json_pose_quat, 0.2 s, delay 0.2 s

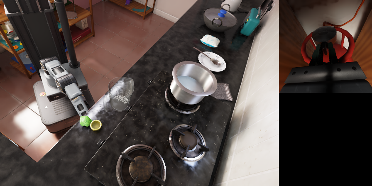R 830 196 657, 85 48 -22, 49 -87 1, 19. Base. Camera 1022 31 1577, -46 39 -80, 48 86 14
{"arm": {"position": [0.830, 0.196, 0.657], "rotation": [0.156, -0.754, -0.199, -0.606], "gripper": 0.019}, "base": [0.000, 0.000, 0.000]}

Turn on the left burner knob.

{"arm": {"position": [0.830, 0.197, 0.658], "rotation": [0.159, -0.753, -0.203, -0.606]}}
